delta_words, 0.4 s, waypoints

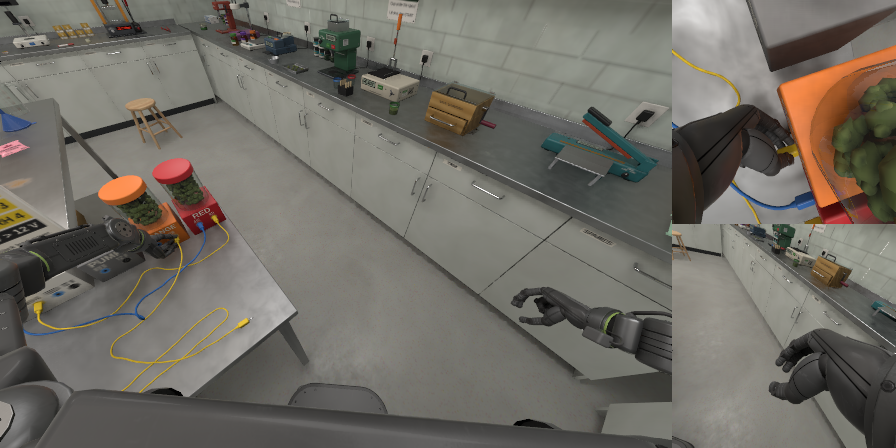R 415 510 173, -37 93 6, 16 0 99, 21, tips 12 23 104, 20 57 105, 5 56 105, -8 33 56, -18 33 51. L -546 606 445, 29 49 82, 32 -86 40, 8, tips 9 -30 103, 19 -50 106, 5 -51 105, -9 -36 47, -18 -35 43. Base. Head 4 50. Camera 651, 0 77 64, 100 0 0

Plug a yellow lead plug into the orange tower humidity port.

R left 2 away 3 tipaway 0 close 1t500500500m500501500r500500500l500500500 L left 4 up 9 near 13 tipaway 1 open 6t501504500i500497500m500497500r500501499l500500500 B500500500
